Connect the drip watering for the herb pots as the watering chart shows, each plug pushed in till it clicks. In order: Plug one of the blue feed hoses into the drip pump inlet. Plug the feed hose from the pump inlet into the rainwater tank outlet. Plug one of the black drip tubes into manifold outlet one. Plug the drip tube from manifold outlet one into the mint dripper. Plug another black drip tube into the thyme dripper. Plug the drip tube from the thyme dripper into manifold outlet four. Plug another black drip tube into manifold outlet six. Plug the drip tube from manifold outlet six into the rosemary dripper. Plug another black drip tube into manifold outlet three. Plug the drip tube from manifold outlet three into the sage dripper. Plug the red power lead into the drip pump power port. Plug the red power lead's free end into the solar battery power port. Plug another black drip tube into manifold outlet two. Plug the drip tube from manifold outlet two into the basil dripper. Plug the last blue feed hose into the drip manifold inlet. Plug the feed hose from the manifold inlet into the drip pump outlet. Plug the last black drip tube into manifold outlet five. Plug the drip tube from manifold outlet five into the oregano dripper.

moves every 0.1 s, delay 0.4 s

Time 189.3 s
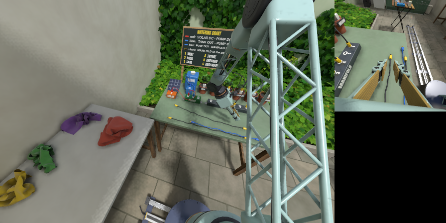C547 R636668393566571476466500406026e572505356

hold
hold
R510506496499500497500
R520513492497500494500
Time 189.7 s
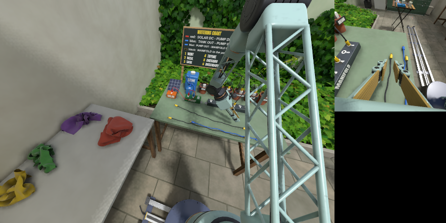C547 R637671393567571476466500406026e572507357

R529520488496500491500
R532522486496500488500
R530524488496499488500
R524524491497499490500
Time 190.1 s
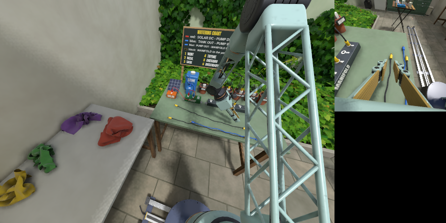C547 R640672392568569475466500406026e574511360

R516520493499499493500
R509518496
R504511498
R501507499
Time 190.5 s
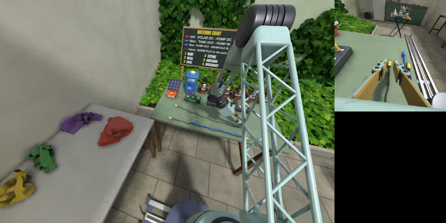C547 R652682387577557471465499406026e579526368

R500503500500500500500
hold
hold
R500500500500500500490
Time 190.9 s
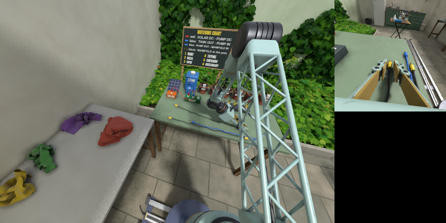C547 R656688385580553471466500406026e581533370

R500500500500500500474
hold
hold
hold
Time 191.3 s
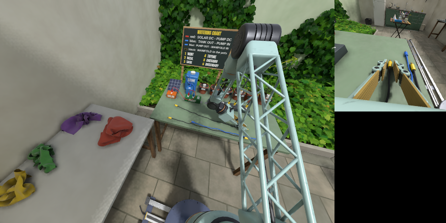C547 R656689385580553471466500406026e581533371

hold
hold
hold
R500488502502501502500
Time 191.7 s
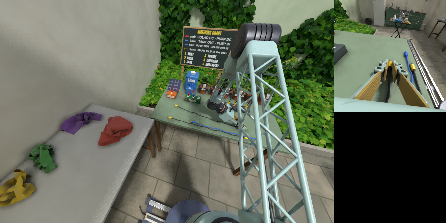C547 R656689385580553471466500406014e581533371

R499477506504502504500
R496471514508505508500
R494474522511508511500
R493478526513509512500
R494482528514509512500
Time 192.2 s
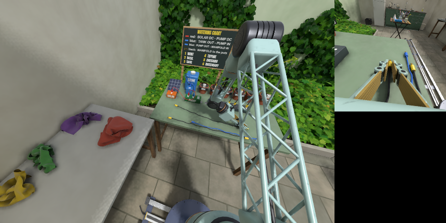C547 R656684386578555472465502406014e581527368

R494485527514508513500
R494486526514508513500
R494487525514508513500
R494488524514508513500
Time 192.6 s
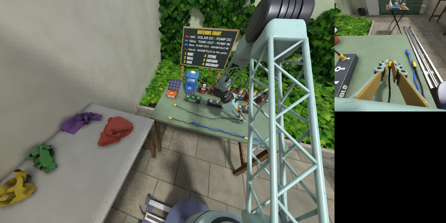C547 R653674397565571474453512413014e584513359

R495489523514508513500
R495489522515508513500
R495490522515508513500
R495489522514508513500
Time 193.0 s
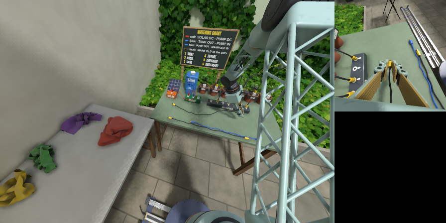C547 R650669407549585482440518422014e588504352

R495491522514508513500
R495492521515508513500
R495492521515508513500
R495493521515507513500
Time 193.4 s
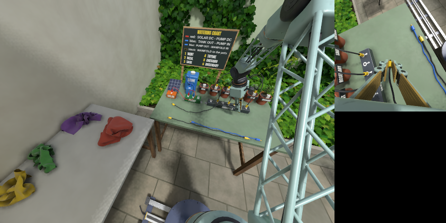C547 R648664417533594495427522435014e594498345

R495495522515507513500
R494495522515508513500
R494496521514508513500
R494498520513507512500
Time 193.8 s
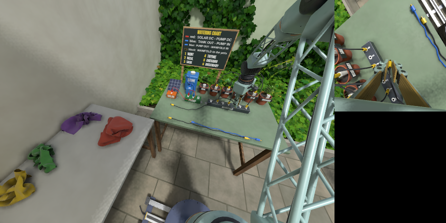C547 R645660426517598511417520448014e599494339

R494499519513506511500
R494500519512506510500
R495501518511506510500
R494504518511505510500
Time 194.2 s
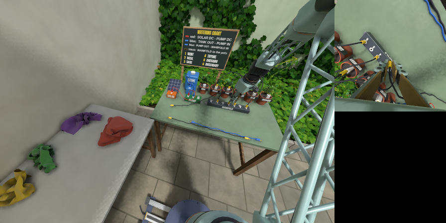C547 R642659435503596528409514462014e605493337

R495508518511505509500
R496513517510505508500
R496518515509505507500
R497520512507503505500
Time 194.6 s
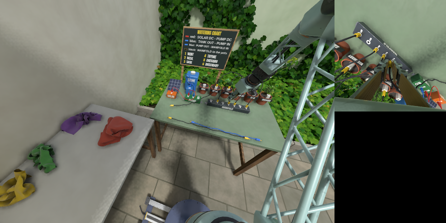C547 R640659442495592540405508471014e608494336

R499520508
R500516505
R499511503
R499505502
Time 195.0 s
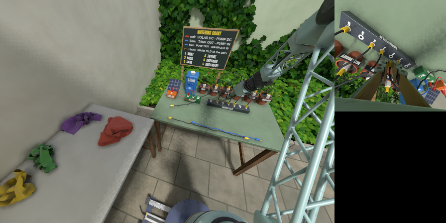C547 R638665448489585551402501478014e612500339

R499502501
hold
R500501500
hold
